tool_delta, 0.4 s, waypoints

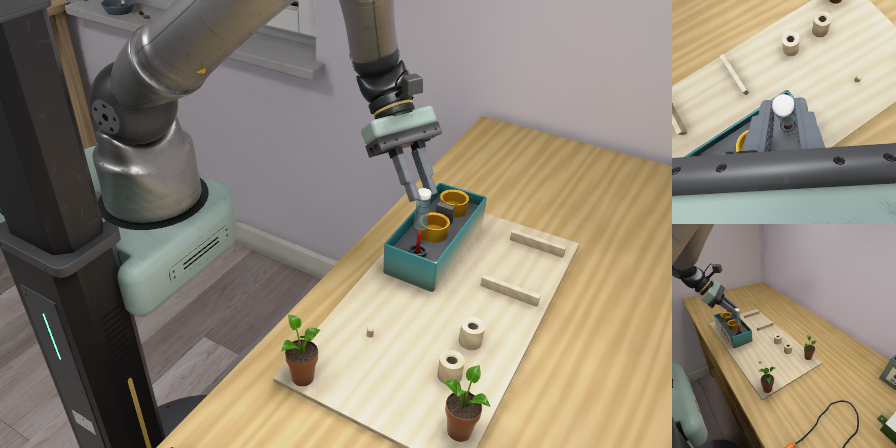R 132 551 828, 32 74 -60, -88 0 -48, 20. Camera 722, 0 60 80, 100 0 0

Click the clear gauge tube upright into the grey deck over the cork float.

R485499514500500500495
